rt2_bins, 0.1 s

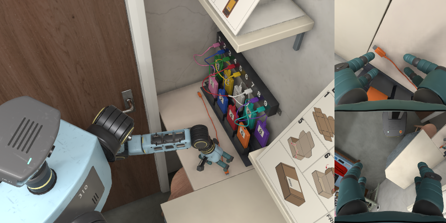R 329 -82 565, 0 0 -100, 0 100 0, 112, tips 19 -66 131, 19 66 131, -19 66 131, -19 -66 131. L 309 498 29, 32 19 -93, -94 12 -31, 54, tips 18 32 117, 19 -38 123, -19 -34 119, -19 39 124. Base. Camera 502 -124 1240, -34 50 -80, 87 49 -6

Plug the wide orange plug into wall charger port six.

0 129 128 128 128 128 128 0 128 128 128 128 128 128 128 128 128 128 128 128 131 130 130 119 138 156 175 128 126 127 128 129 127 128 130 127 128 127 126 128 128 128
